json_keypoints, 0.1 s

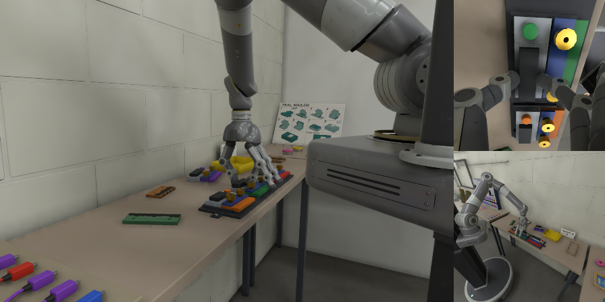R 526 48 850, -2 -2 -100, -84 -53 3, 23, tips 0 -26 176, 30 106 172, 0 20 177, -30 104 172. Base. Camera -231 546 1085, 85 -50 -17, -50 -86 1
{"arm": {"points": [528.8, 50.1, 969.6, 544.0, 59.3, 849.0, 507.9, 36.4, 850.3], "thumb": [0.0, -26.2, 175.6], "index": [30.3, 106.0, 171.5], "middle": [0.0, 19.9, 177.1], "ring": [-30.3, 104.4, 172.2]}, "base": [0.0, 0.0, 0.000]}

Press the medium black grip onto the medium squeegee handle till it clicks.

{"arm": {"points": [530.0, 48.5, 969.1, 539.0, 53.7, 848.7, 515.1, 38.6, 849.5], "thumb": [0.0, -22.3, 174.6], "index": [30.3, 111.5, 167.4], "middle": [0.0, 14.0, 175.4], "ring": [-30.3, 104.0, 172.4]}}
